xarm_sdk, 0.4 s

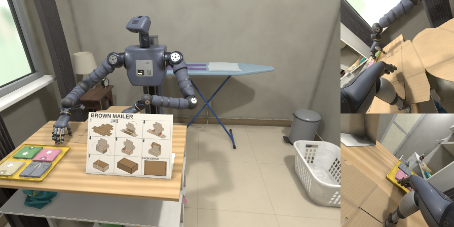R 606 -398 25, 24 2 -97, 97 9 24, 96, tips 13 -13 123, 21 106 124, 4 106 125, -13 107 122, -28 104 102. L 400 -82 25, 5 -23 -97, -22 95 -24, 96, tips 17 13 123, 21 -106 124, 4 -106 125, -13 -107 122, -28 -104 102. Base. Camera 1597 386 745, -87 -13 -47, -12 99 -3
right.set_servo_cartesian([606.1, -397.6, 24.7, 166.3, 0.0, 95.5])
right.set_gripper_position(850)
right.move_thumb(13.2, -13.0, 122.6)
right.move_index(21.1, 105.7, 124.2)
right.move_middle(4.0, 106.3, 125.3)
right.move_ring(-12.5, 106.7, 121.6)
right.move_little(-28.1, 104.4, 102.2)
left.set_servo_cartesian([400.3, -81.8, 24.7, -166.4, 0.0, -167.2])
left.set_gripper_position(850)
left.move_thumb(16.6, 13.3, 122.7)
left.move_index(21.1, -105.7, 124.2)
left.move_middle(4.0, -106.2, 125.3)
left.move_ring(-12.5, -106.9, 121.5)
left.move_little(-28.1, -104.4, 102.2)
base.move(0.0, 0.0, 0.0)

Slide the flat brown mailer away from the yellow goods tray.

right.set_servo_cartesian([625.8, -347.7, 24.5, 165.9, 0.1, 99.9])
right.move_thumb(16.0, -12.7, 122.7)
left.set_servo_cartesian([425.5, -35.1, 23.0, -166.0, -0.1, -161.6])
left.move_thumb(15.1, 12.0, 123.1)
